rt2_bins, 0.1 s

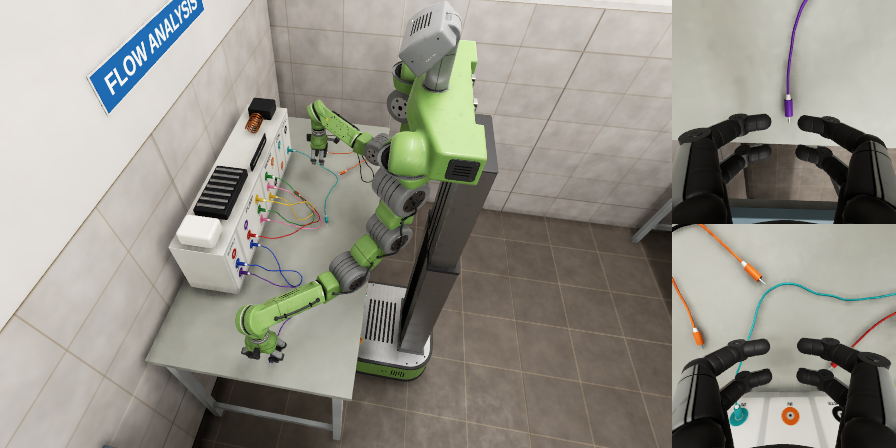R 428 -382 116, 0 1 -100, -2 100 1, 26, tips 18 -21 131, 18 21 131, -18 21 130, -18 -21 130. L 420 499 70, 0 0 -100, -100 -2 0, 25, tips 18 21 131, 18 -21 131, -18 -21 131, -18 21 131. Base. Camera 124 901 1284, 11 -62 -78, -98 -18 0

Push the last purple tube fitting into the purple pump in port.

0 128 128 128 128 128 128 202 128 128 128 128 128 128 128 128 128 128 128 128 128 125 124 128 128 129 203 128 128 128 128 128 128 128 128 128 128 128 128 128 128 128
